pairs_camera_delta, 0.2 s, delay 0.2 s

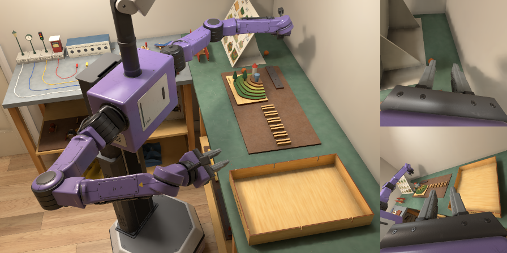R 89 95 1142, 72 -23 65, 54 78 -32, 30. L 467 -487 2022, 13 -4 99, 99 12 -13, 36. Base. Camera 2053, -6 -74 -67

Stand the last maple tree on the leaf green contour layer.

R: position x=+0 y=+0 z=+0 | L: position x=-4 y=-16 z=+27 rotation rx=+0.6 ry=-1.3 rz=-1.9 | base forward=+0 left=+0 turn_left=+0.0
